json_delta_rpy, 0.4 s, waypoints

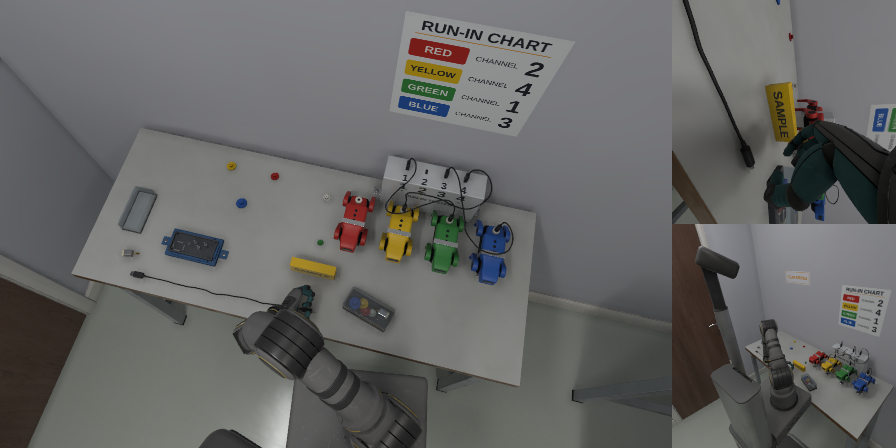R 327 177 45, 1 -60 -80, 99 -10 9, 13, tips 14 21 90, 14 58 91, 5 37 62. Base. Camera 61 87 1245, 38 4 -92, 10 -100 0

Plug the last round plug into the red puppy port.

{"arm": {"position": {"x": -1.4, "y": 9.5, "z": -43.8}, "rotation": {"roll": 1.4, "pitch": 0.9, "yaw": -1.6}, "thumb": {"thumb_x": 0.0, "thumb_y": -0.1, "thumb_z": 0.0}, "index": {"index_x": -0.8, "index_y": 0.2, "index_z": 0.1}, "middle": {"middle_x": 0.0, "middle_y": 0.0, "middle_z": -0.1}}}
